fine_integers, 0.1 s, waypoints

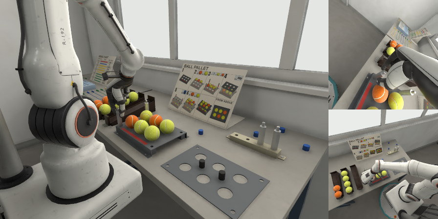R 383 279 101, 0 -1 -100, 11 99 -1, 18, tips 22 39 176, 22 95 178, 9 62 101, -14 57 91, -31 56 81. Base. Camera -85 -450 436, 69 63 -37, 66 -75 -4
38333,27860,10139,-1779,-31339,102,1845,2151,3874,17646,2215,9479,17804,890,6219,10083,-1384,5717,9121,-3069,5599,8124,0,0,0

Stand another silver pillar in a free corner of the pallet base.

38990,27106,14726,-1774,-31346,105,2232,2161,3592,17643,2200,9715,17798,910,6223,10519,-1397,5759,9160,-2969,5599,8424,21,-99,3
